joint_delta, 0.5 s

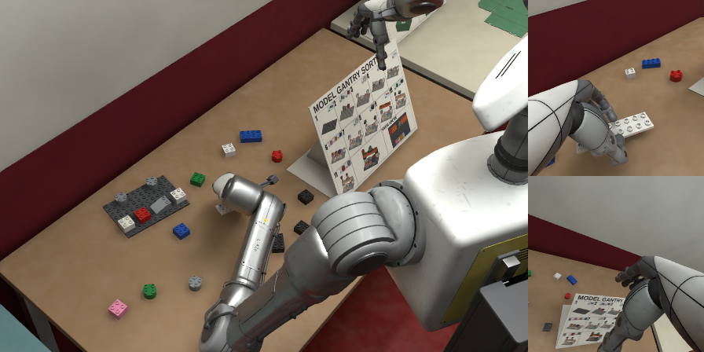R joints 92 50 -58 110 -110 97 -104, 559 -55 501, 0 0 -100, 100 0 0, 104, tips 9 -10 133, 25 112 135, 7 113 135, -11 113 131. L joints 6 27 -31 105 6 -59 62, 583 212 55, 9 -33 -94, -97 -25 -1, 13, tips 16 -30 122, 18 -71 123, 7 -47 72, -11 -45 65. Torso joints 931. Base. Camera -386 624 1306, 61 -30 -74, -37 -93 7

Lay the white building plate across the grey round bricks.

R501500500500501501500500 L564587559448645520448496t500497499i500502499m500500499r500500500 B500500500
